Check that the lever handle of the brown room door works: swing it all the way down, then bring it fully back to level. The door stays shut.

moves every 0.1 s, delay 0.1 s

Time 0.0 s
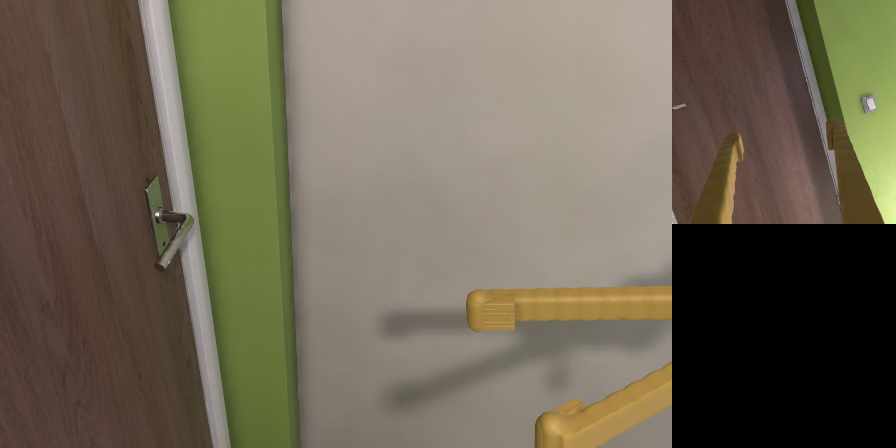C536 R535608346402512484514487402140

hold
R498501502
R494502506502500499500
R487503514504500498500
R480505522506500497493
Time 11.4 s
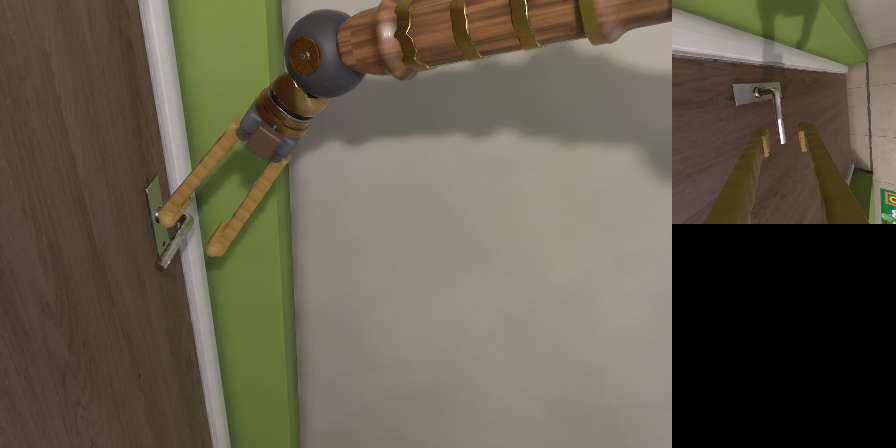C536 R455637436443582511580558485050

R542478492500499499540
R540483493500499499540
R535489494500500499540
R525494496500500499540
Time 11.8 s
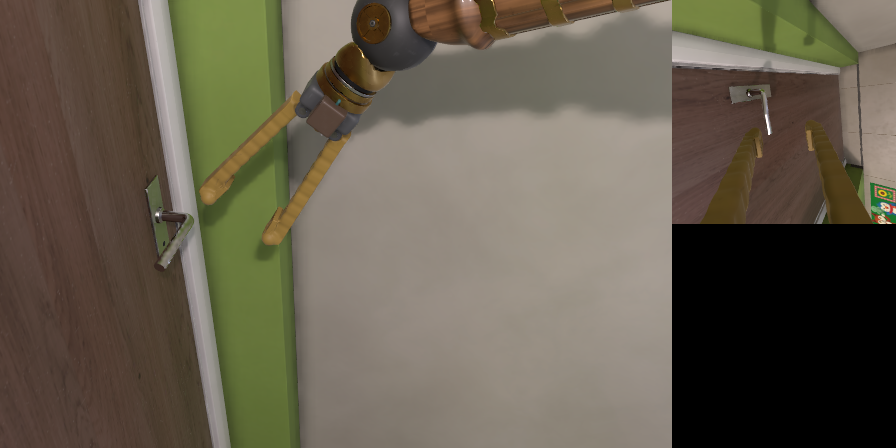C536 R472628433443581511580558486079

R516496497499500499540
R507499498499500498540
R502499499500500499539
hold
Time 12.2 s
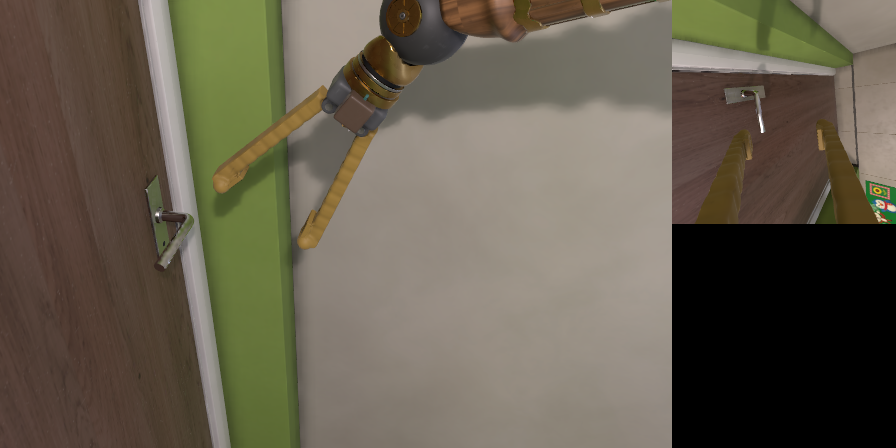C536 R478627431444582511581557485115

hold
hold
hold
hold
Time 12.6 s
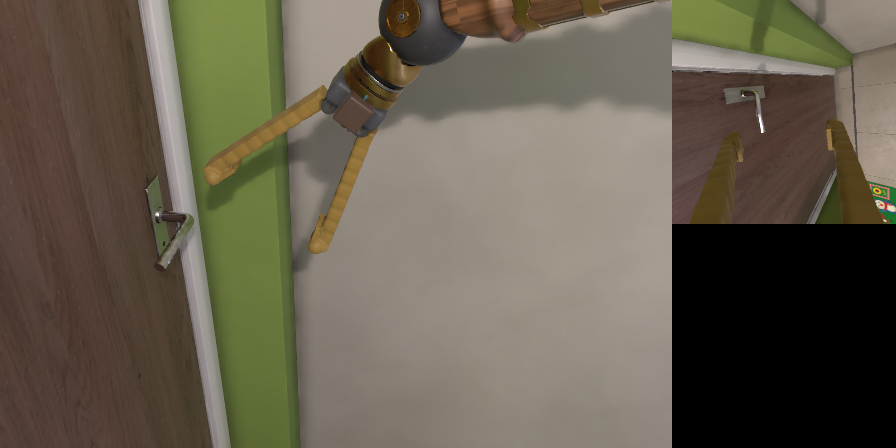C536 R478627432444582511581557485140

hold
hold
hold
hold
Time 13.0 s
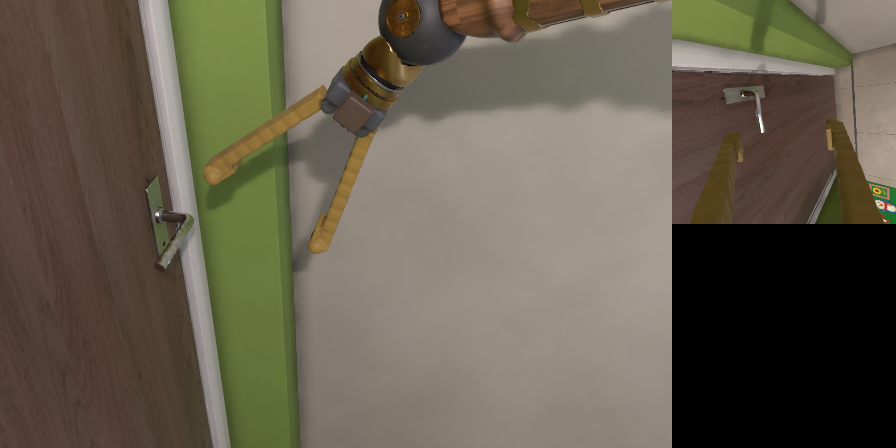C536 R478627431444582511581557485140

hold
hold
hold
hold
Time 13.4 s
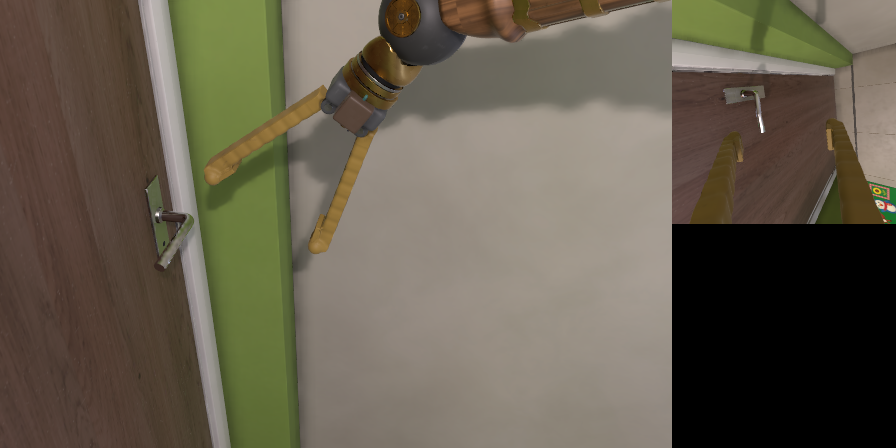C536 R478627432444582511581557485140

done
